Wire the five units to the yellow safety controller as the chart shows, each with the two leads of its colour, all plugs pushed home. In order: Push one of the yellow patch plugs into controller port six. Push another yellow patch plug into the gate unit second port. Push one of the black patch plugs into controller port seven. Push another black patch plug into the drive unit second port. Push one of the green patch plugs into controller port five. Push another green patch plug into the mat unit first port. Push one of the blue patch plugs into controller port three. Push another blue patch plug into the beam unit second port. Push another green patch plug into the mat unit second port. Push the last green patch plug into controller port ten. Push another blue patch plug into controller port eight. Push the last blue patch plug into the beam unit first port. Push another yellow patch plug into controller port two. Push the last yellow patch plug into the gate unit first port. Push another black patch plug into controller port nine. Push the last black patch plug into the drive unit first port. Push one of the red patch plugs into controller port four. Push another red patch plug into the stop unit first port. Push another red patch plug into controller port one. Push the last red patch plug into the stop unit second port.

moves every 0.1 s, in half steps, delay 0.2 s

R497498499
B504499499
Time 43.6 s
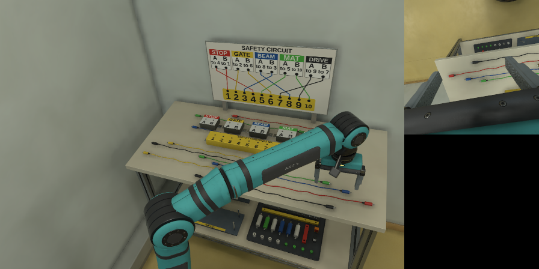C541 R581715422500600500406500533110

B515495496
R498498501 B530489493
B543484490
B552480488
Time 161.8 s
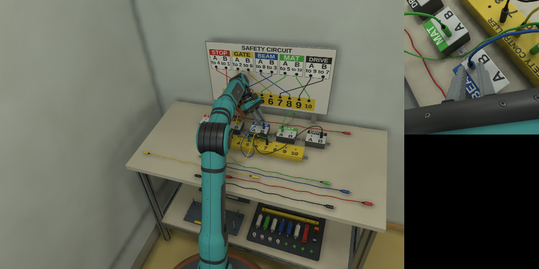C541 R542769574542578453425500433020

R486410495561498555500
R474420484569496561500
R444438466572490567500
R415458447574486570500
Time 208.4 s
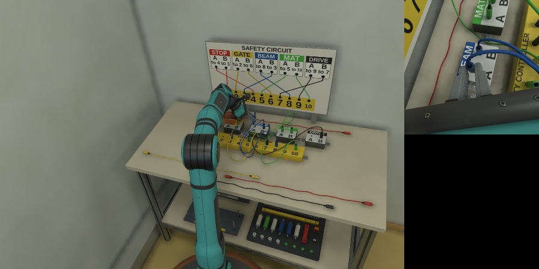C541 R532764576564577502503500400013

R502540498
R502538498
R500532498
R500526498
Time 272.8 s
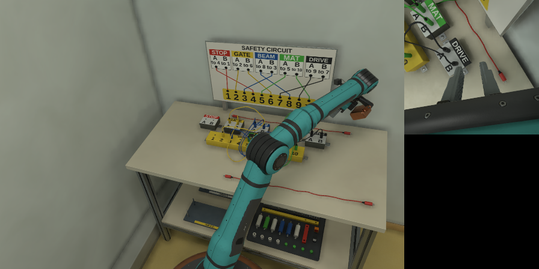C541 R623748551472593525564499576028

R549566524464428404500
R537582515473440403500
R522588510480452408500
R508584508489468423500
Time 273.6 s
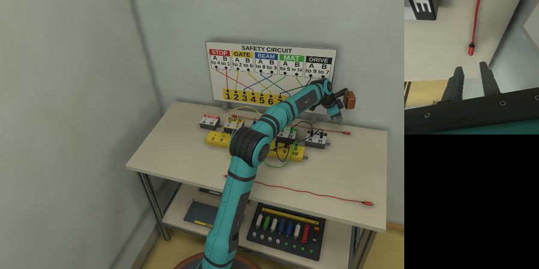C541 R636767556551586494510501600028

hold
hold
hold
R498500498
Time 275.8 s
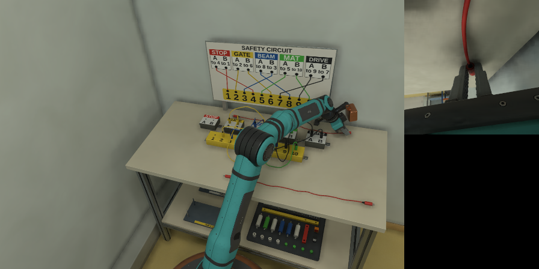C541 R645786556562579497506499600013

R498492498
R498484498
R498466498
R502448498
R516436491
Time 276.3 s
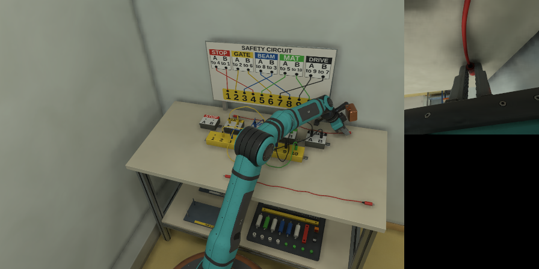C541 R645785556562579497506500600013

R531432484
R555444475
R572460468
R584478455
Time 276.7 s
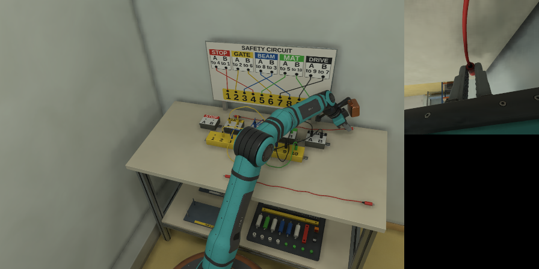C541 R647777555562579497506500600013

R587488443
R571492420500504498500
R550492397500508498500
R514494371500520496500
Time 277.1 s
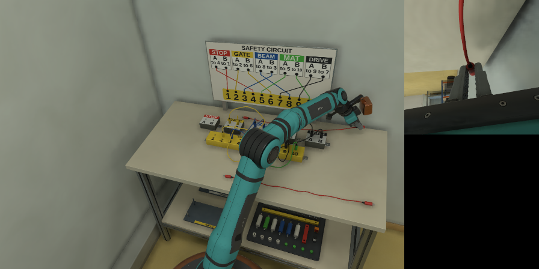C541 R659773549561579497506500600013

R485494353498532496500
R461496343497550494500
R450496339497562492500
R443492340496570491500
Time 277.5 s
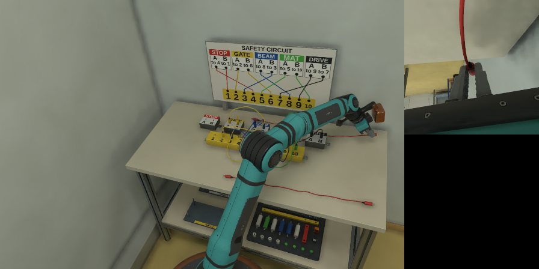C541 R665773532562578492514499599013

R443484338493574492500
R441464338493576492500
R440446338492576493500
R439424337491576494500
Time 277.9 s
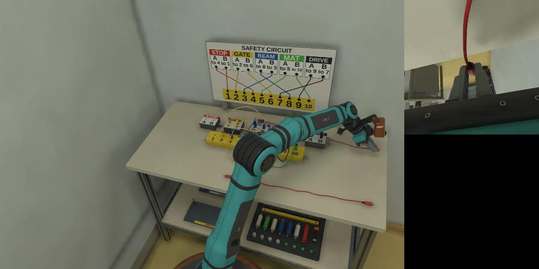C541 R657772507559575471545499589013

R440412336489576493500
R441402338489576494500
R441400339488576495500
R440400338490578498500
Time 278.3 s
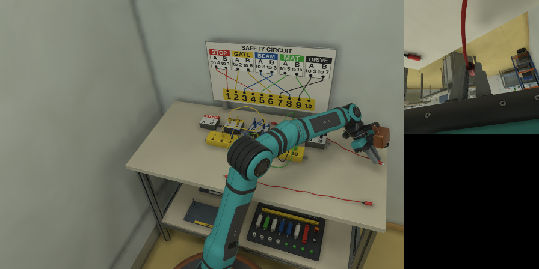C541 R650765486548573450573499569013

R439400338489576499500
R439400338490570498500
R440398338490562499500
R439398339492548500500
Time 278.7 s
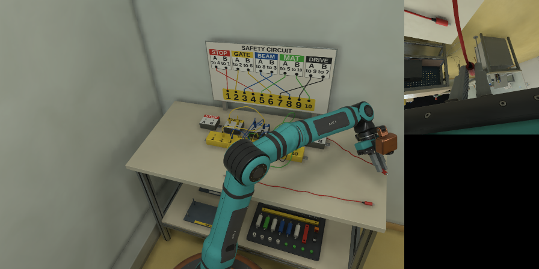C541 R640749458522568431595500530013

R439400338494532501500
R439398339496518500500
R439398338
R439400340498504500500
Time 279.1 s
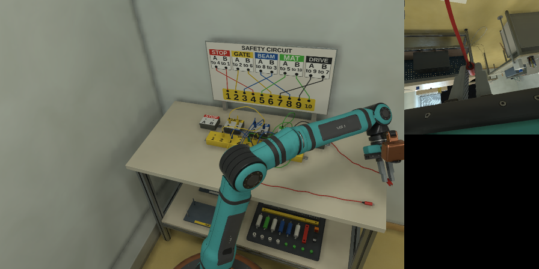C541 R631734433502565424600500503013

R441402342
R445410354
R449420375
R453440419
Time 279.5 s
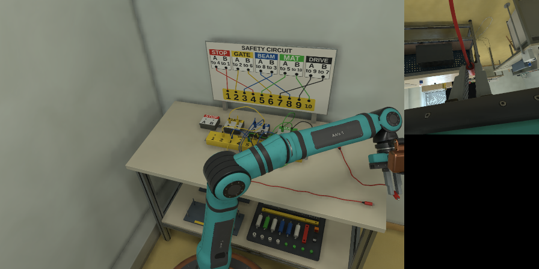C541 R624721412499565424600500499013

R456462469
R446486529500500500500
R435504579504500500500
R419520613512500500500
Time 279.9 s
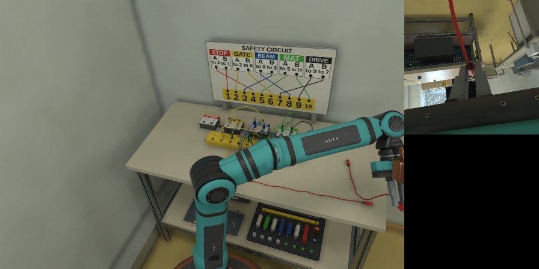C541 R616710394499565424600500499013

R409528633522500500500
R405536641532500500500
R403538645542500500500
R403540647548500502500
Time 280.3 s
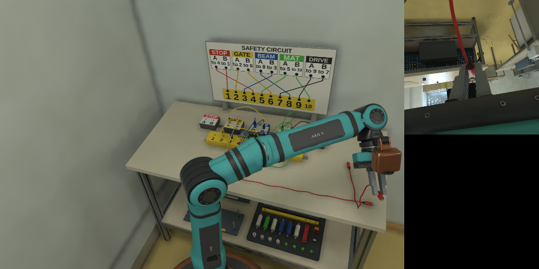C541 R607711405500566425600500499013

R401538649552498502500
R401538649554498502500
R401538648554498502500
R402538650554500500500
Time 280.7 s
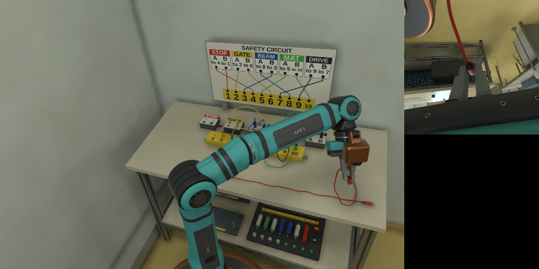C541 R591718430500582442600499500013

R401538650554500502500
R401540650554500502500
R402538650554500502500
R401538650554498502500
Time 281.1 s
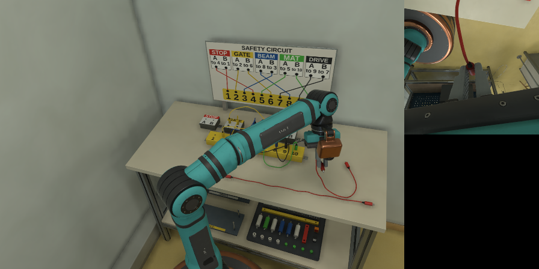C541 R576724453501594466600499500013

R401538650554498500500
R403538649554498500500
R402538649554500501500
R404538649554500503500
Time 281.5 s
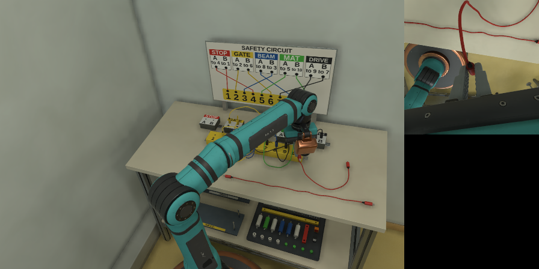C541 R562731476500600492600500501012

R402538649556498503500
R402536649556498503500
R402536649554498501500
R403538648554500501500
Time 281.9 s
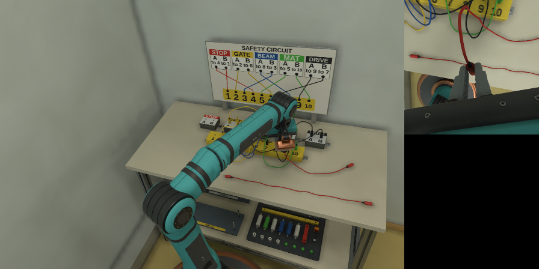C541 R549736496500599516600499501012

R403536648554500501500
R403532648554498503500
R405528646554498503500
R407528642554498503500
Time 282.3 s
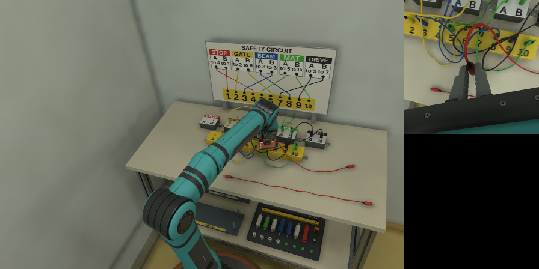C541 R532743521500589545600499502012

R413532632552498501500
R429546608544500501500
R447562582536500501500
R468574549524500501500
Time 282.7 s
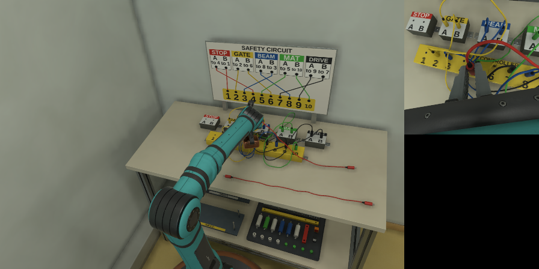C541 R518748544498574567600500503012

R483574525
R494560508508500500500
R498540502
hold
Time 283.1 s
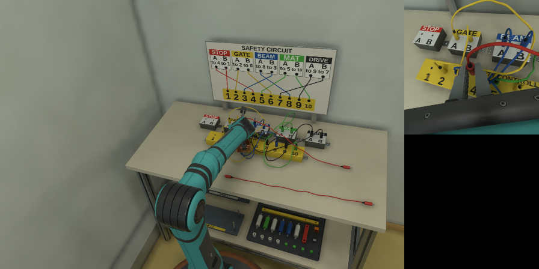C541 R511759554497563578600500503012

hold
hold
hold
hold
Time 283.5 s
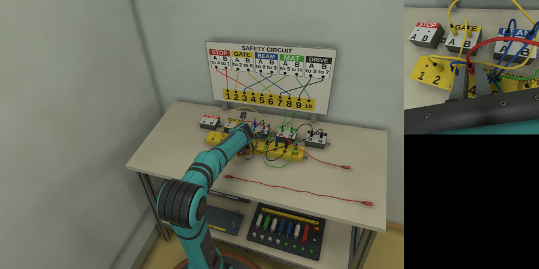C541 R511764555497561579600500503012

hold
R500498498
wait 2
R500516500
R498530500
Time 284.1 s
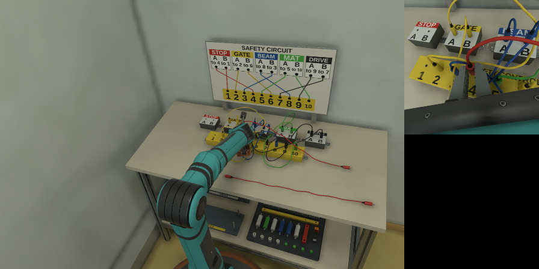C541 R511764555497561579600500503012

R498540500
R500538498
R504526498
R510514496
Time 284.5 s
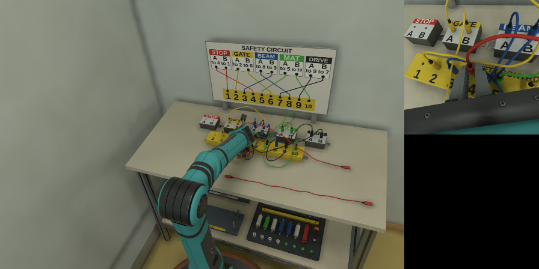C541 R511768555497561579600500503012

R516504495
R522500491
hold
hold
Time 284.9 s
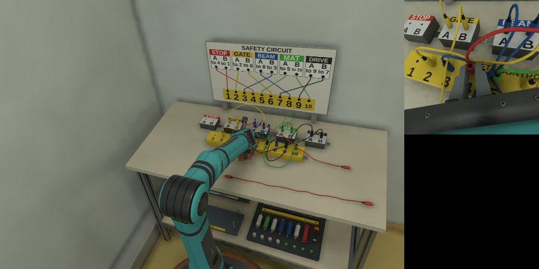C541 R512771555497561579600500503012

R494496500
R482494503
R478494505
hold
